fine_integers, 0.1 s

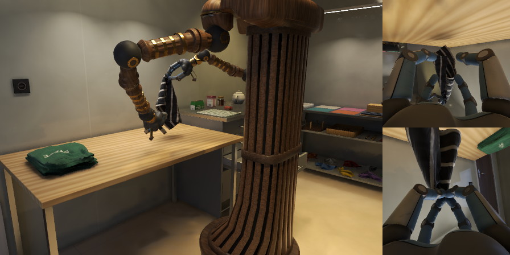R 687 12 1248, 66 57 -50, -7 70 71, 5, tips 0 -15 174, 12 -2 173, 2 10 172, -12 -2 173. L 541 244 960, 56 -72 -40, 38 66 -65, 72, tips 0 46 179, 46 0 179, 0 -46 179, -46 0 179. Base. Camera -762 1294 1319, 68 -70 -22, -72 -69 0
68692,1231,124817,2750,22424,9655,528,0,-1453,17361,1174,-244,17260,169,1035,17240,-1179,-192,17263,54076,24357,95975,1302,21504,-10548,7203,0,4584,17892,4560,-10,17884,14,-4578,17865,-4577,-37,17893,0,0,0

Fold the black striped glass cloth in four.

68282,1419,125126,1389,22829,10282,0,0,494,15968,-1817,-17,14943,-30,-1915,14904,1906,6,14842,54061,24329,95994,1300,21507,-10548,7216,0,4527,17890,4504,-10,17876,13,-4549,17858,-4549,-37,17886,1,5,0
